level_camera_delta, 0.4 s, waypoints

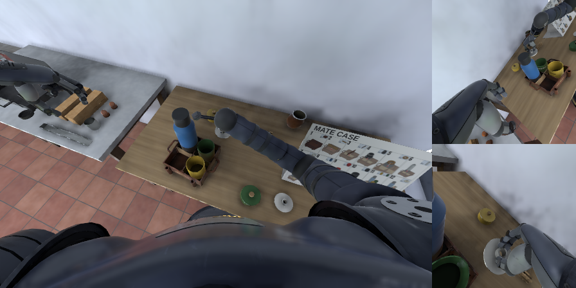R 34 542 398, 0 100 2, 19 -2 98, 18, tips 16 29 124, 24 61 126, 5 63 125, -10 43 56, -22 41 51. L -422 304 304, 1 100 0, -71 0 -70, 56, tips 15 -11 125, 24 -82 125, 6 -82 125, -10 -40 66, -21 -40 59. Base. Head -5 60. Camera 704, 0 87 50, 100 0 0

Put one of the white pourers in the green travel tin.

R429490445499484500485t501513496i498493498m500494498r500500500l501499500 L500500500500500500501t501500500i500500500m500500500l500500500 B500500500
